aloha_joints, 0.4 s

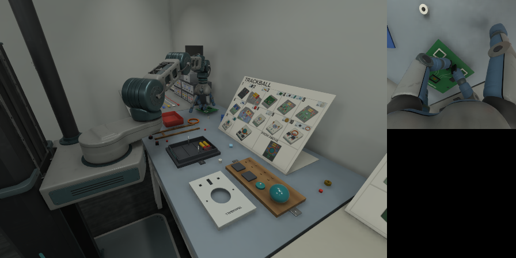R joints -20 -19 65 40 -1 74 -62, 636 397 837, 0 1 -100, -20 98 1, 12, tips 0 -16 156, 99 0 156, 0 15 157, -99 0 156. Torso joints 551. Base. Camera 118 -572 1224, 37 81 -45, 90 -43 -2
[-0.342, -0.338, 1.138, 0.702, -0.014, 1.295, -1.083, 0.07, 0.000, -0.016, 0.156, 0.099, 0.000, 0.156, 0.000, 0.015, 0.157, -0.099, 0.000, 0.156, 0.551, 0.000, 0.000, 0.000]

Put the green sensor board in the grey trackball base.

[-0.248, -0.453, 1.024, 0.862, -0.010, 1.250, -1.062, 0.00, 0.000, 0.002, 0.146, 0.099, 0.000, 0.156, 0.000, -0.012, 0.138, -0.099, 0.000, 0.156, 0.551, 0.000, 0.000, 0.000]
